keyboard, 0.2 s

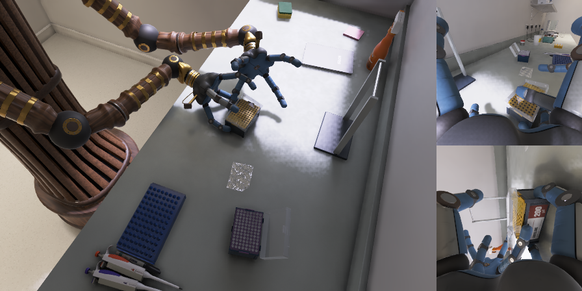R 84 749 651, 84 18 -51, 26 69 67, 147, tips 0 -83 179, 83 -7 178, -8 83 179, -83 0 179. L 157 681 664, 12 2 -99, -70 -71 -10, 195, tips 0 137 159, 137 0 162, 0 -137 162, -138 1 162. Camera 823, 1 84 55, 100 -1 0

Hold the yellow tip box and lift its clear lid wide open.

R> r3 x13 thumb 0 -1 0 index 1 0 0 middle 0 2 0 ring -2 0 0 L> a1 r4 w3
